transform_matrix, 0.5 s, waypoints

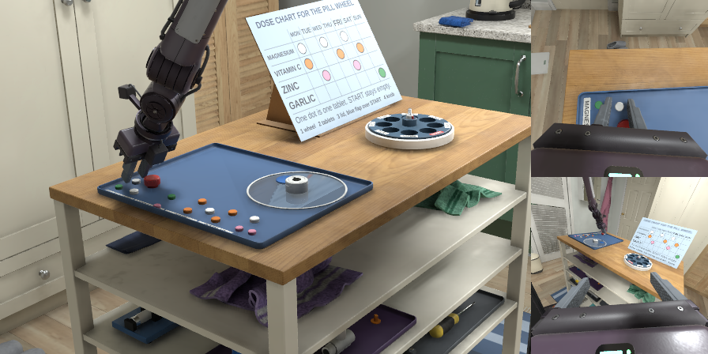R 356 -198 184, 9 97 -23, 96 -2 28, 110. L 251 762 26, 40 41 -82, 72 -70 0, 27. Base. Camera -1182 374 564, 93 9 -36, 8 -100 -4
right matrix: -0.264 0.961 0.087 0.356 0.248 -0.019 0.969 -0.198 0.932 0.277 -0.233 0.184; gripper: 0.110
left matrix: 0.568 0.719 0.400 0.251 0.587 -0.695 0.415 0.762 0.576 -0.001 -0.817 0.026; gripper: 0.027
base: 0.000 0.000 0.000

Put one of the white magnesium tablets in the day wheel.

right matrix: -0.264 0.961 0.086 0.356 0.247 -0.019 0.969 -0.198 0.932 0.277 -0.232 0.184
left matrix: 0.567 0.720 0.401 0.250 0.587 -0.694 0.416 0.762 0.578 -0.001 -0.816 0.024; gripper: 0.013
